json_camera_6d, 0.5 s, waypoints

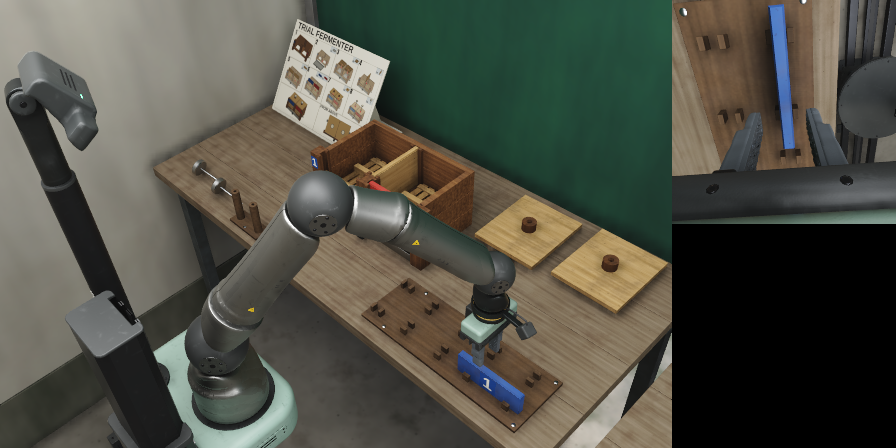R 295 252 1375, 9 75 66, -74 49 -46, 39. Base. Camera 1234, -9 -74 -66
{"arm": {"position": [0.295, 0.252, 1.375], "rotation": [0.665, 0.450, -0.596, -0.742, 0.492, -0.456], "gripper": 0.039}, "base": [0.000, 0.000, 0.000]}

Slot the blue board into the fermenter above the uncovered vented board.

{"arm": {"position": [0.298, 0.298, 1.419], "rotation": [0.664, 0.451, -0.596, -0.742, 0.490, -0.457], "gripper": 0.039}, "base": [0.000, 0.000, 0.000]}
